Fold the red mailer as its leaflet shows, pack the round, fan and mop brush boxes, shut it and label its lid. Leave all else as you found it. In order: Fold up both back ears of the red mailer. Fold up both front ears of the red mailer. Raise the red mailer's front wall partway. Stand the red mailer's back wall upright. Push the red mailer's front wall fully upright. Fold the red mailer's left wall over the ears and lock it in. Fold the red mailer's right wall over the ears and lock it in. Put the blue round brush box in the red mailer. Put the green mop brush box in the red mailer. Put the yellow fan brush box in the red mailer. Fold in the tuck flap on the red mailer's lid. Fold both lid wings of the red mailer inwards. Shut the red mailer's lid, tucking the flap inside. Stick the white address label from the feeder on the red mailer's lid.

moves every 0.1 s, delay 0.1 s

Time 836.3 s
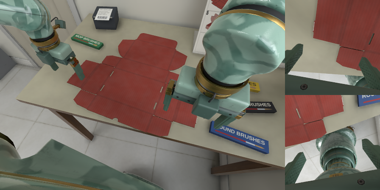C558 R527581282500600500593500463110e598525266 L428604334499600500593501462110e379518292 E522558

hold
E490499
E466496
E437492
E419490
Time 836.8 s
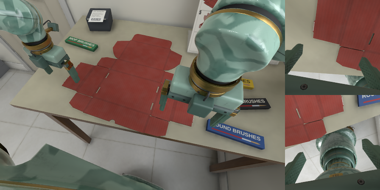C557 R521581284500600500596500473110e593526277 L417604326499600500596501473110e373518278 E516557

E422490
E447493
hold
hold
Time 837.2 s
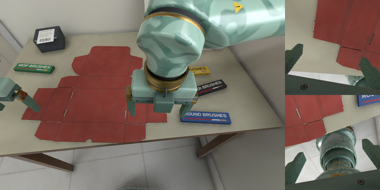C555 R506582288500600500600500499110e578526300 L395605301499600500600501499110e364519243 E501555

hold
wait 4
L500499499
L500499498500498499500
R500499499 L499500497500496498500
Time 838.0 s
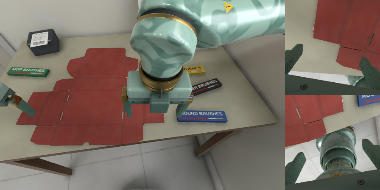C555 R505582288500600500600500501110e577526301 L394605299499600500600501500110e364519241 E500555

L499500496500494498500e496509492
L500500495500492497500e495513489
L502500494499491496500e495514489
L504502493499491495500e495517488
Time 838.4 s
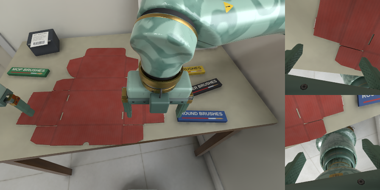C555 R505582288500600500600500501110e577526301 L394605298503600500599497511110e362524237 E500555

L508502494499490494500e494522487
L513503494498490492500e495527490
Re500499500 L518504496498491491500e496530494
L523504499498492491500e497533499
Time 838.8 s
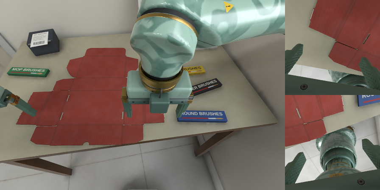C555 R505582288500600500600500501110e577526301 L398607296514599499596487525110e360535233 E500555

L529502501497494491500e500535503
L534500503497496491500e502534510
L538498505497498491500e505531518
L542495508497500492500e507531523
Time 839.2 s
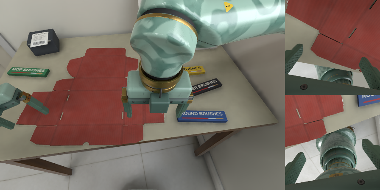C555 R505582288500600500600500501110e577526301 L411607296527596497591475533110e361549237 E500555

L544492508498503494500e510527529
L544489508498505496500e512520534
L542485508499507498500e515513539
L540483507500508501500e516507540
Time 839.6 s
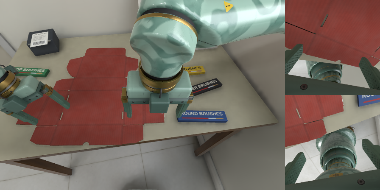C555 R505582288500600500600500501110e577526301 L430604300534594492590470530110e366558251 E500555

L538483506501509503500e518500542
L534482505502509505500e519494541
L528482504503509507500e520488538
L524482504504508508500e520484535
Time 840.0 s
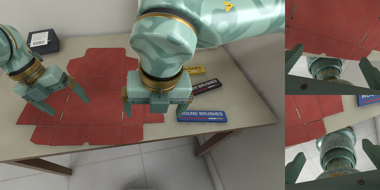C555 R505582288500600500600500501110e577526301 L445596303527596489595475517110e374556268 E500555

L519483503504507509500e519481531
L515484503504506510500e518479527
L511486503505506509500e517479522
L509488503505505508500e515480518
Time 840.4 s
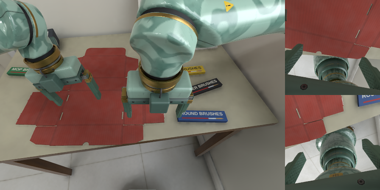C555 R505582288500600500600500501110e577526301 L453590305512599493599488506110e382547280 E500555

L506490502504503507500
L504491502504502506500
L503493501503502505500
L501496500502501503500
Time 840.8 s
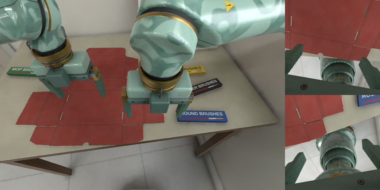C555 R505582288500600500600500501110e577526301 L455585306502600499600498501110e387541285 E500555

L500498500
hold
hold
hold
R500498499 L501498499e500491499
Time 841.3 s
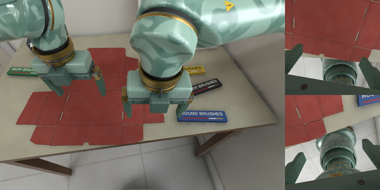C555 R505582288500600500600500501110e577526301 L456585306500600500600500500110e387540285 E500555

R500492499e501482495 L501491499e499472496
R500483499501500500500e501467490 L500482499e500457492
R501475498e501460487 L500475498501500500500e501452490
R500473498e501461487 L500473498e502454490
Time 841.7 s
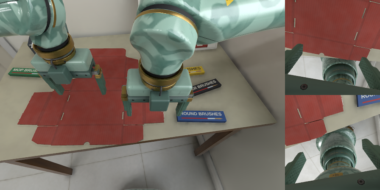C555 R505581290500600501600500501110e577519299 L456584308500600500600500501110e387529284 E500555

R500478500e501468489 L500478499e502461491
R500483501e500473491 L500483501499500500500e504467493
R500489501499500500500e500477493 L501489501e504473495
Re500487497 L501496500e504484498
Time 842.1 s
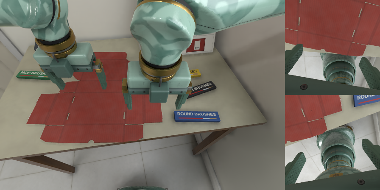C555 R505581294500600501600500501110e577515299 L456584312500600500600500500110e389523286 E500555

hold
hold
hold
hold
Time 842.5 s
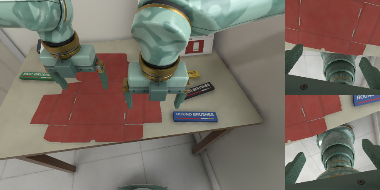C555 R505583295500600500600500501110e577516300 L456586313500600500600500500110e389524286 E500555

B500502500
B499508500
B498517501
B496528501
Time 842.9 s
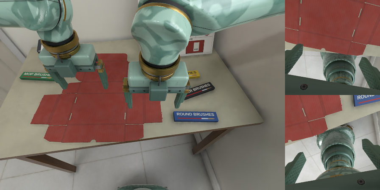C555 R505582295499600500600501501110e575516300 L456585313500600500600500500110e387524286 E500555

B495537501
B494544501
B494548502
B494550502
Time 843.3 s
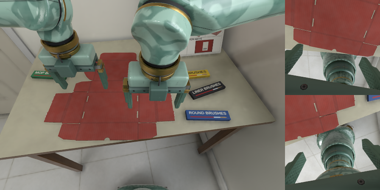C555 R505582295499600500600501501110e574516300 L456585313500600500600500500110e386524286 E500555

B494549501
B494546501
B495540501
B496532501
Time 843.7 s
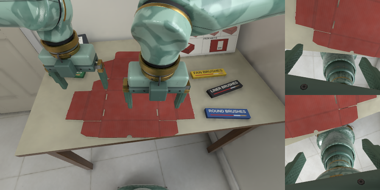C555 R505582295500600500600500501110e575516300 L456585313500600500600500500110e387524286 E500555

B497523501
B499513501
hold
hold
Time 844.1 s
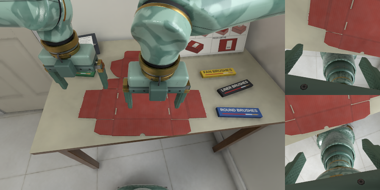C555 R505582295500600500600500501110e577516300 L456585313500600500600500500110e389524286 E500555

hold
hold
hold
hold
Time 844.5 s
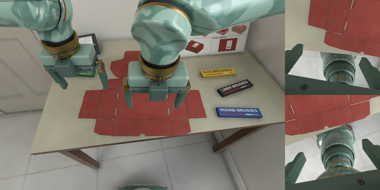C555 R505582295500600500600500501110e577516300 L456585313500600500600500500110e389524286 E500555

hold
hold
R499500499
R498501497498502502500
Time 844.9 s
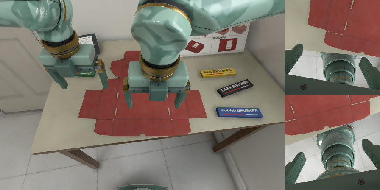C555 R505582295500600500600500501110e577516300 L456585313500600500600500500110e389524286 E500555

R496502494496504503500e502504501
R494502491495505505500e502503500
R491503488493507506500e504502500
R488503485490510508500e506504500
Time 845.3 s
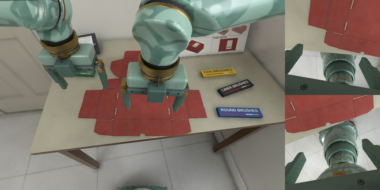C555 R503583292494600494600506495110e578517300 L456585313500600500600500500110e389524286 E500555

R486503482487513509500e507509501
R483501480485515510500e507510501
R480499478483518511500e508512501
R478496477479522512500e510513500
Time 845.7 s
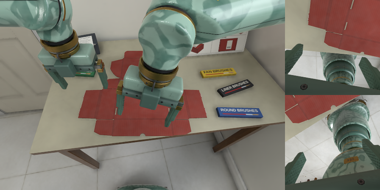C555 R496584284478595478595516473110e580521300 L456585313500600500600500500110e389524286 E500555

R476493477475525512500e511516500
R473489478472528511500e511517500
R472484482468531510500e512518499
R471479488464535509500e513519498
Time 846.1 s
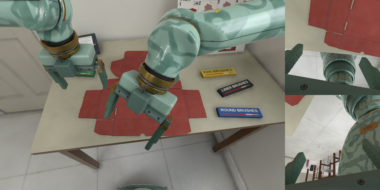C555 R486581275452577459574512434110e584528300 L456586313500600500600500500110e389524286 E500555

R472476496460537509500e515522497
R473474505456538508500e515524497
R477474517452540506500e515524496
R481477528449541505500e515525494
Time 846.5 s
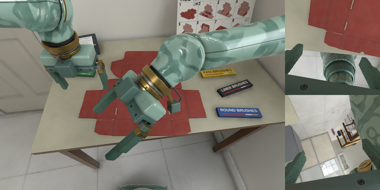C555 R474571275420543458530468410110e590536299 L456586313500600500600500500110e389524286 E500555

R487484539447542505500e515524493
R495493548444543505500
R505504555442543504500
R515513562442544505500
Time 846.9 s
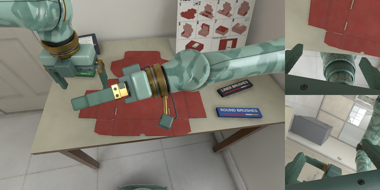C555 R470566293402515492490410457110e596546296 L456585313500600500600500500110e389524286 E500555

R522517566444545506500e513515491
R527515564449542506500
R531515560453540506500
R536519553456539506500
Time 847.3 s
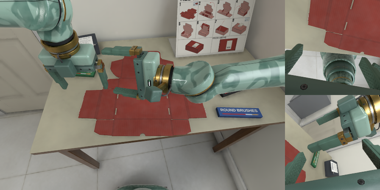C555 R479572320410520539498409541110e601550293 L456586313500600500600500500110e389524286 E500555

R541523544458538506500
R544526533459538506500
R545528523461537505500
R545529513464536503500
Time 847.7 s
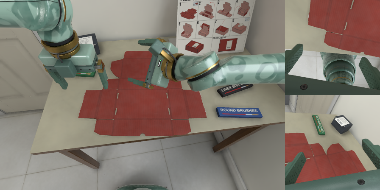C555 R497582337436546562539449577110e603550291 L456586313500600500600500500110e389524286 E500555

R545528504466534502500
R543525495468532501500e505498497
R540522488470530500500e504500497
R536519482472528498500e503500498
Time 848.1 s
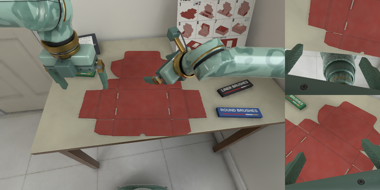C555 R515594338464574556576488564110e606549290 L456585313500600500600500500110e389524286 E500555

R533515479474526497500e503498498
R530511477476523497500e503498498
R526507477479520497500e503498498
R523504477481518496500e503499498
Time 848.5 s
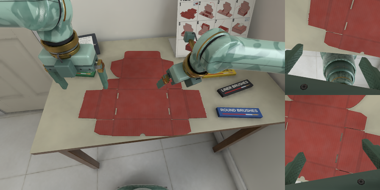C555 R529600329483592535594504534110e608549288 L456585313500600500600500500110e389524286 E500555

R520501478483515495500e502499499
R517500479485513496500e501498499
R515499481487511496500e501498499
R512497484489509496500e501499499
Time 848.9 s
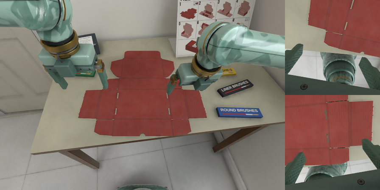C555 R537601320494599515599504512110e609548287 L456585313500600500600500500110e389524286 E500555

R510497486491507497500e501500499
R507497489493506498500e501500499
R506498491494504498500e500500500
R504498494496502498500
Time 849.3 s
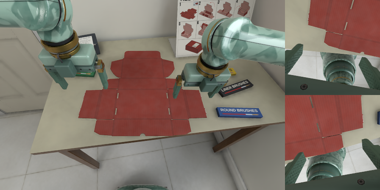C555 R541600314499600503600501502110e609548287 L456585313500600500600500500110e389524286 E500555

R502499497498501499500
hold
hold
R501502509500500500488 L498506509500500500488
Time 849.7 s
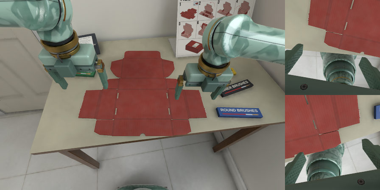C555 R542600313500600500600500500110e609548287 L456585313500600500600500500110e389524286 E500555

R503506520500500500462 L496513520500500500462
R505511532 L494522532
R507514541501500500474 L492527541500500500473
R508515545501500500500 L491529545
